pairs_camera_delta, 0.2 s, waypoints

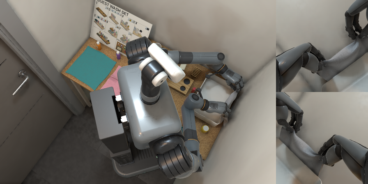R 498 111 1308, 62 42 66, 75 -5 -66, 3, tips 12 39 122, 24 56 125, 6 59 126, -13 48 120. L 584 -16 1358, 48 66 57, -59 -23 77, 0, tips 19 -42 122, 24 -58 125, 6 -56 125, -13 -49 120. Base. Camera 1408, 0 -36 -93

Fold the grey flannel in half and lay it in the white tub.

R: position x=-11 y=+0 z=+16 rotation rx=+0.5 ry=-1.4 rz=+0.5 grip=-3 thumb thumb_x=+9 thumb_y=+32 thumb_z=-16 index index_x=-2 index_y=-21 index_z=-10 middle middle_x=+0 middle_y=-14 middle_z=-7 ring ring_x=+1 ring_y=-2 ring_z=-1 | L: position x=-11 y=-1 z=+17 rotation rx=+1.1 ry=-1.4 rz=+0.5 thumb thumb_x=+3 thumb_y=-29 thumb_z=-16 index index_x=-2 index_y=+22 index_z=-10 middle middle_x=+0 middle_y=+12 middle_z=-6 ring ring_x=+0 ring_y=+0 ring_z=+0 | base forward=+0 left=+0 turn_left=+0.0
